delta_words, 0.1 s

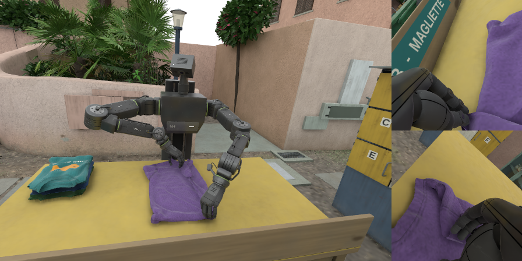R -73 520 928, 2 100 0, 100 -2 -5, 36, tips 13 15 104, 18 64 105, 4 63 105, -10 64 102, -23 65 92. L 76 511 562, -2 100 -1, 62 2 78, 0, tips 13 -35 105, 18 -44 106, 4 -39 106, -10 -38 102, -23 -40 92. Base. Camera 1329, 2 32 95, 100 -7 0

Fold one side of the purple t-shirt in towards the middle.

R up 2 away 5 ccw 1t500500500i500501500m500501500r500499500 L left 1 down 4 ccw 1t504468483i498518491m500509495r500499500l500499500 B500500500
